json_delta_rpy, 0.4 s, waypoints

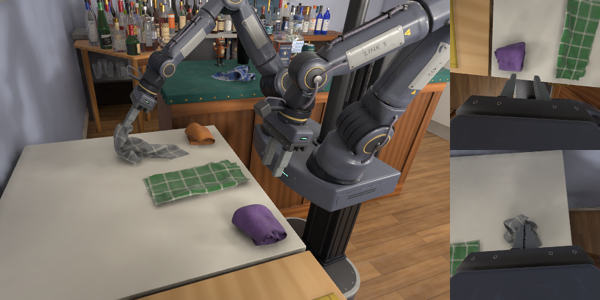R 608 -244 893, 57 0 -82, 0 -100 -1, 2. L 338 209 942, 18 -9 -98, -1 -100 9, 37. Base. Camera 685 681 1301, -37 -79 -49, -91 40 4

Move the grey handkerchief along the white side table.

{"right": {"position": {"x": 34.0, "y": -9.6, "z": -40.0}, "rotation": {"roll": 0.0, "pitch": -0.2, "yaw": 0.0}, "grip": 0.00}, "left": {"position": {"x": 0.2, "y": -0.1, "z": -0.1}, "rotation": {"roll": -0.3, "pitch": 0.5, "yaw": -0.1}}, "base": {"forward": -0.3, "left": 0.1, "turn_left": 0.0}}
